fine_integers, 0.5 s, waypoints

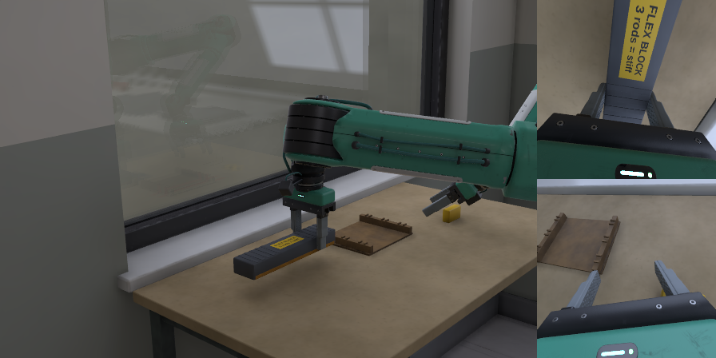R 567 -183 61, 75 26 -60, 33 -95 0, 84. L 656 186 61, 0 0 -100, 100 -2 0, 58. Base. Camera -266 1308 626, 65 -70 -28, -74 -67 -3
56655,-18329,6073,-26494,-4416,-13203,8443,65592,18631,6097,-22416,-22001,-10,5769,0,0,0

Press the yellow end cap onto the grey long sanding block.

53603,-26595,5691,-28216,517,-13980,8443,65581,18582,6259,-22388,-21970,-85,4770,3,6,0
